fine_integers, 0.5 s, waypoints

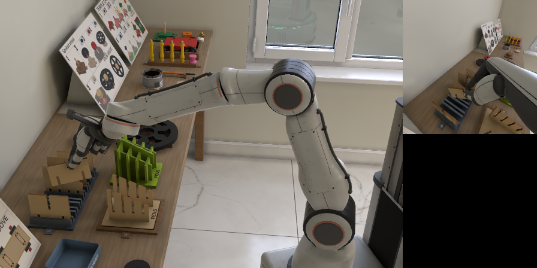R 638 -414 170, 50 -9 -86, -13 -99 3, 0, tips 21 56 176, 23 76 178, 9 63 89, -14 59 80, -31 59 73. Base. Camera 635 891 1023, -23 -82 -52, -96 26 1
63813,-41421,17006,29627,-1803,8090,0,2121,5579,17577,2324,7600,17790,937,6323,8945,-1420,5907,8048,-3086,5922,7286,0,0,0

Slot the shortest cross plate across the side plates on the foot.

58353,-39485,20244,30556,3300,7498,20,2556,8647,16216,2913,4595,16345,932,6294,8930,-1414,6138,7928,-3020,5901,7319,19,-8,-1
